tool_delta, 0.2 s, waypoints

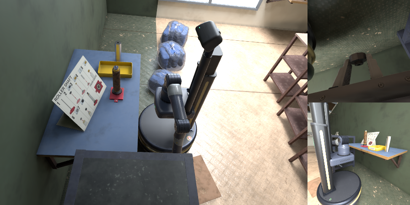R 184 1663 732, -70 71 13, -18 0 -98, 35. Base. Camera 1938, 9 77 64, 99 -11 0

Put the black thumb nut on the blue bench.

R485499485500500500466 B500500500
